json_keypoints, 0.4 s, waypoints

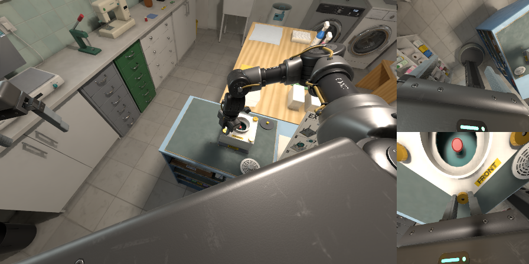R 442 -291 117, 0 0 -100, -98 -20 0, 25. L 411 280 452, 0 0 -100, 0 -100 0, 110. Base. Head -20 58. Camera 116 -24 739, 50 -18 -85, -34 -94 0
{"right": {"points": [441.7, -290.9, 236.6, 463.6, -286.4, 116.5, 419.6, -295.3, 116.6]}, "left": {"points": [411.3, 279.8, 572.4, 411.2, 214.8, 452.5, 411.2, 344.8, 452.4]}, "base": [0.0, 0.0, 0.000], "head": [-0.347, 1.012]}

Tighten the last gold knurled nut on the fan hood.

{"right": {"points": [440.8, -290.7, 236.4, 447.5, -297.9, 116.4, 434.1, -283.1, 116.4]}, "left": {"points": [410.5, 280.1, 572.6, 410.5, 215.0, 452.7, 410.6, 345.0, 452.6]}, "base": [0.0, 0.0, 0.001], "head": [-0.345, 1.012]}
